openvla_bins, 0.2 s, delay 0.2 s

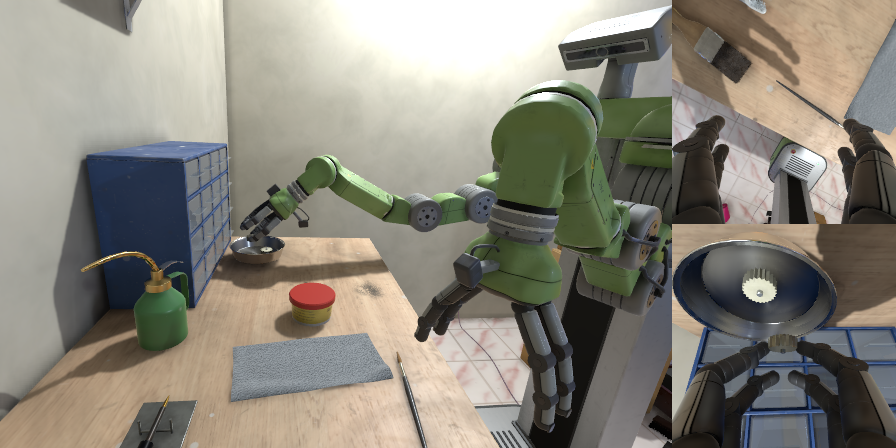R -230 16 895, -79 61 5, 16 29 -94, 27, tips 18 -22 146, 18 21 146, -18 12 144, -18 -13 144. L 166 156 379, -13 96 24, -56 -27 78, 126, tips 18 74 147, 18 -74 147, -18 -74 147, -18 74 147. Camera 376, 5 -96 -29

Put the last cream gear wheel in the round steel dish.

127 127 129 128 128 128 25 128 128 128 128 128 128 128 128 128 128 128 128 128 128 128 128 128 128 255 128 128 128 128 128 128 128 128 128 128 128 128
